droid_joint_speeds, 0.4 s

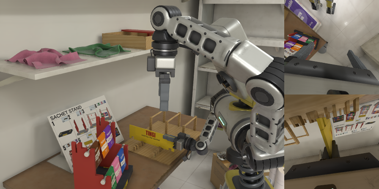R joints -43 68 -28 126 110 90 -54, 285 -422 105, 85 -53 1, 53 85 0, 4. L joints -14 146 51 83 -35 111 -141, 339 219 543, 0 0 -100, 0 100 0, 110. Torso joints 455. Base. Camera 374 902 774, 3 -95 -31, -100 -4 1

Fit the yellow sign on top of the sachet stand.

[0.15, 0.27, 0.09, 0.10, -0.08, -0.18, 0.34, 1.00, 0.00, 0.00, 0.00, 0.00, 0.00, 0.00, 0.00, 0.00, 0.000, 0.000, 0.000, 0.000]
